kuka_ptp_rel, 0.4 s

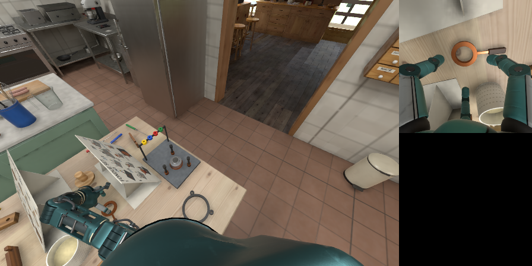R joints -44 33 64 -36 -79 -115, 489 311 882, 0 0 -100, -95 33 0, 93, tips 0 -55 152, 47 27 152, -48 27 152. Torso joints 751. Base. Head -26 49. Camera 100 -34 1643, 59 -29 -75, -43 -90 0

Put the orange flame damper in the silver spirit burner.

PTP_REL {A1 1.07, A2 1.20, A3 -13.62, A4 -2.21, A5 10.54, A6 7.04}
GRIP(93.1)
